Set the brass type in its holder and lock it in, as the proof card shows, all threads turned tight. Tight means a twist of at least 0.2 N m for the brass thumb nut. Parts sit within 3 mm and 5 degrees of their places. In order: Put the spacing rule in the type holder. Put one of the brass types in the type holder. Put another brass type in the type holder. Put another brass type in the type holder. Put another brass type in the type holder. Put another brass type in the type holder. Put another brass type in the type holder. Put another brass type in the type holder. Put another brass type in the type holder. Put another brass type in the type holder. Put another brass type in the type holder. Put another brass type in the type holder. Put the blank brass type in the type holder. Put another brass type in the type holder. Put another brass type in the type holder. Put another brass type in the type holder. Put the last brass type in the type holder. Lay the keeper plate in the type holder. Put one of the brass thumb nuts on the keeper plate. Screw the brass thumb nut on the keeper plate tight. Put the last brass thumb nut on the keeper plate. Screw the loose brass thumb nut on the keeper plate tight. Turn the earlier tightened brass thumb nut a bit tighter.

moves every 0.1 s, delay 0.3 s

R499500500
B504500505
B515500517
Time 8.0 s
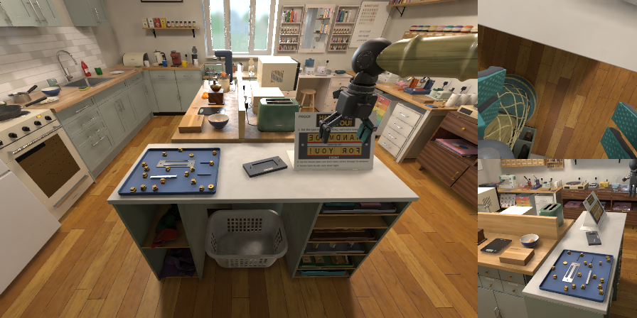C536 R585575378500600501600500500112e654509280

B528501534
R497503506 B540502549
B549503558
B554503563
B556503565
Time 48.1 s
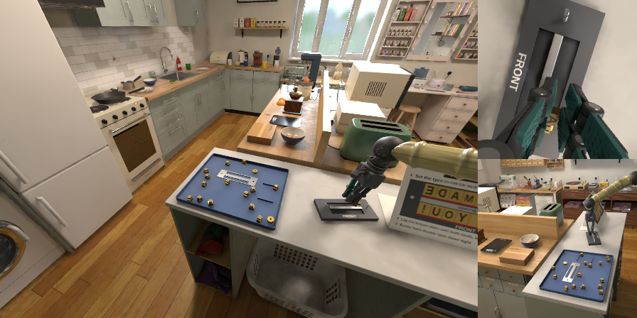C536 R616641377482598501501499600014e677553272

R501502500
R501502500
R501503499
R501504500
R500504501
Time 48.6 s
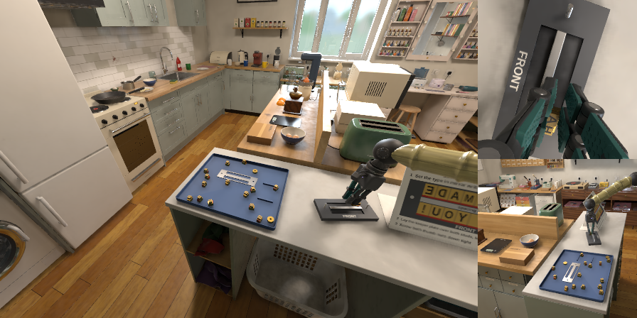C536 R616643377482598501501499600014e678555272

R500503501
R499502500
R499501500501500500500
hold
hold
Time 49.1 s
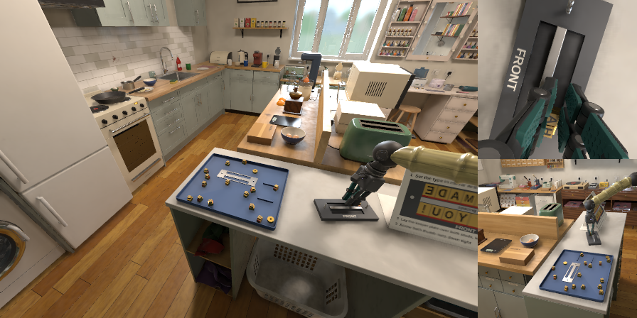C536 R617645377482598501501499600014e678555273

R500500500500500500510
hold
hold
hold
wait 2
R499499500
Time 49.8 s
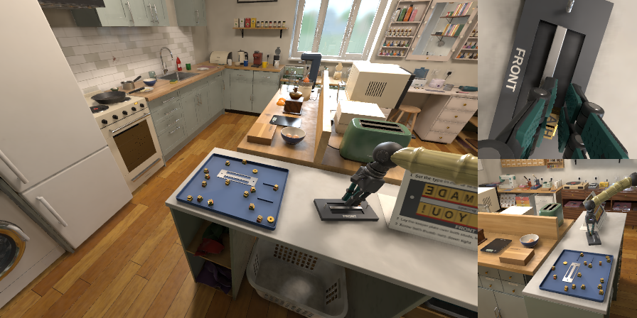C536 R617645377481598502501498600013e678556272

R499496500499500500500
R499493500
R499487500
R498481499
R493480498499501500500
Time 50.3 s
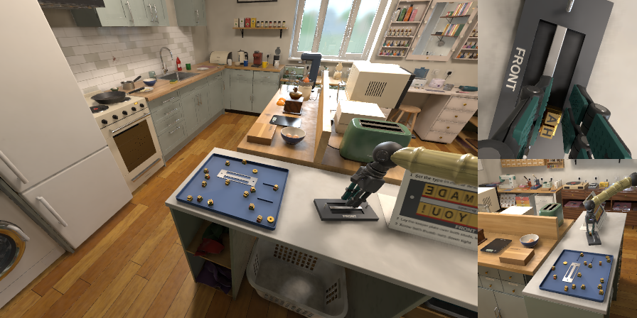C536 R617645377481598501501499600024e678555273

R486483497499502500500
R473490496500504501500
R461495494500506502500e496494508
R448498492500508503500e493491514
R439499491500510503500e489486520
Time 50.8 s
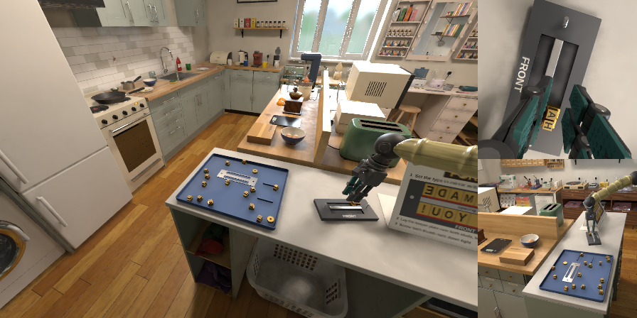C536 R614636377481598501503500600024e677553272

R435499489501511504500e486483522
R434499489501511504500e484482524
R434498488501511504500e481482528
R435499489501511504500
R435499489501510504500
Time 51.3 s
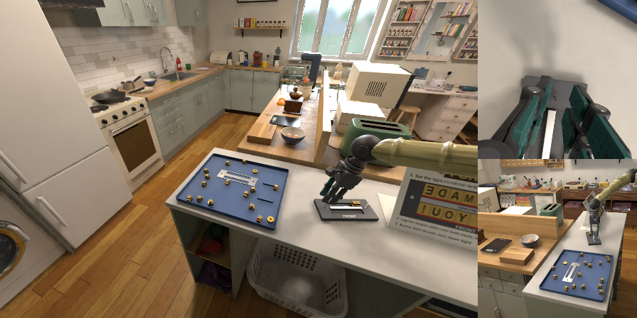C536 R586635373477597505519499598024e672546280

R438499489501510504500e472479532
R443498490501509504500e472482530
R450499491501508504500e471482528
R457499493501507503500e472483525
R462500493501506503500e474486521
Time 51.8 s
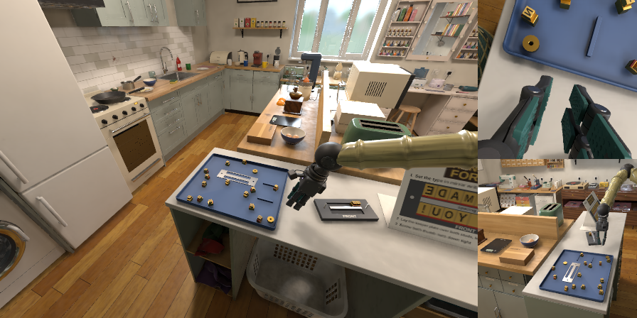C536 R552635367473596512538499593024e659534298

R468500494501505502500e478489518
R473499495501505502500
R479500497501504502500
R483501498501503501500
R487505498501502501500
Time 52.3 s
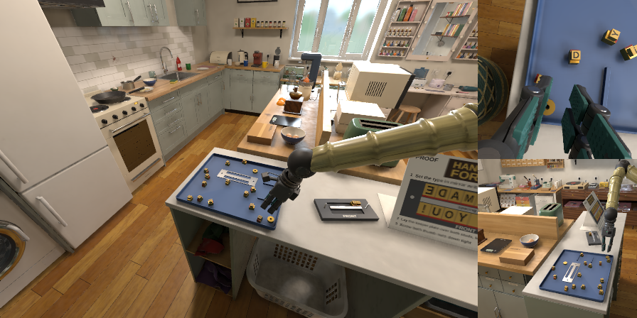C536 R529634363471594517549500587024e644525311

R489508498
R493508498
R497505499500501500500
hold
hold
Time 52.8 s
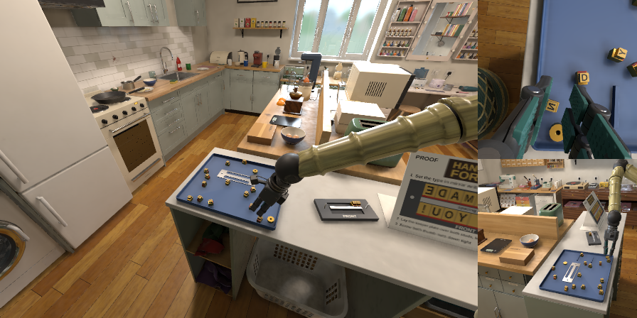C536 R520636362470593520554500584024e635522317

R499500500
hold
hold
hold
hold
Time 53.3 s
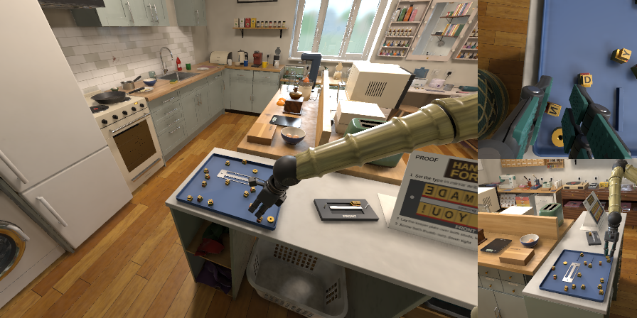C536 R519638362470593520554500584024e634522318

R500500500
hold
R500500499
hold
R500500500
hold
R499500501500501500500
R499500502500502500500
R498501502500503500500
R499503502500503500500e499504503
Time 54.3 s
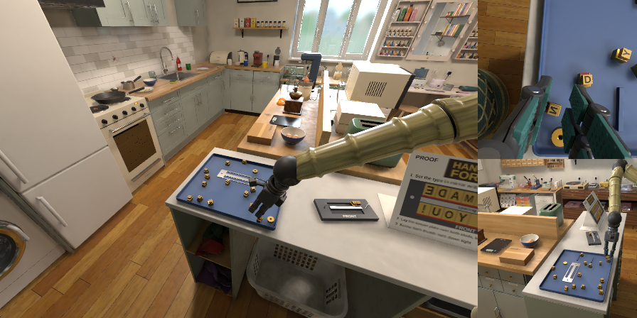C536 R520638362470593520554500584024e634522318

R499506501
R500509500
R500511500
R499511500
R500509500
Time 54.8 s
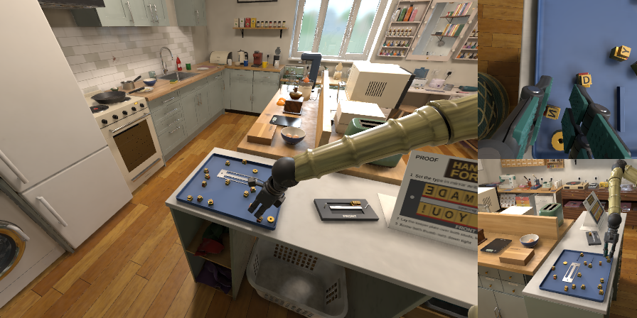C536 R519640363470593521558500582024e633523320

R500507500
hold
hold
hold
R500500500500500500485
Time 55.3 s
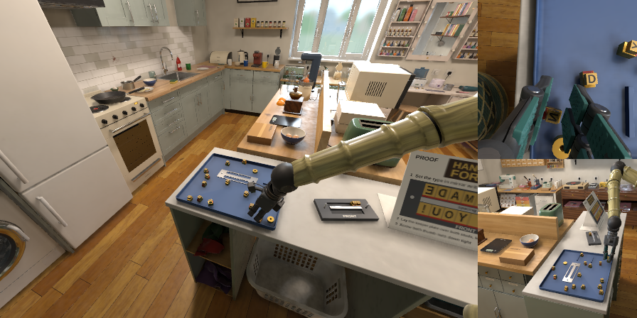C536 R519645363470593521558500582024e632525322

hold
R500501500
hold
hold
R500500500500500500494
hold
